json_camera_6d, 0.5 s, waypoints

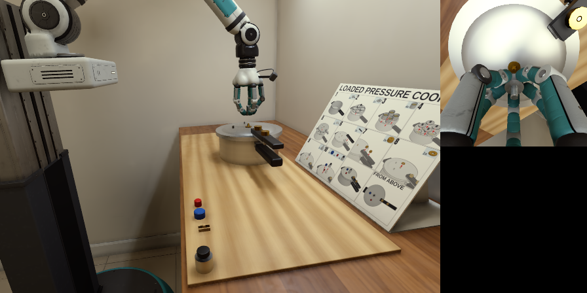R 102 -131 910, 5 95 29, -100 5 1, 21, tips 0 -18 147, 18 -6 146, 12 16 147, -11 15 147, -18 -6 146. Base. Camera 328, -4 -95 -30
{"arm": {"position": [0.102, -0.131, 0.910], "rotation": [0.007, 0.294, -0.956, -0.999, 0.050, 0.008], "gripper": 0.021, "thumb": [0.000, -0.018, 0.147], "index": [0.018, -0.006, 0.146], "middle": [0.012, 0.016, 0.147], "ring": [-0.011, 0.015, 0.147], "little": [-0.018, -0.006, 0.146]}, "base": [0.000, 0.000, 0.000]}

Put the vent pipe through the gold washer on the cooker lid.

{"arm": {"position": [0.104, -0.100, 0.919], "rotation": [0.007, 0.294, -0.956, -0.999, 0.050, 0.008], "gripper": 0.007, "thumb": [0.000, -0.008, 0.142], "index": [0.007, 0.000, 0.140], "middle": [0.004, 0.005, 0.140], "ring": [-0.003, 0.003, 0.140], "little": [-0.007, -0.002, 0.141]}, "base": [0.000, 0.000, 0.000]}
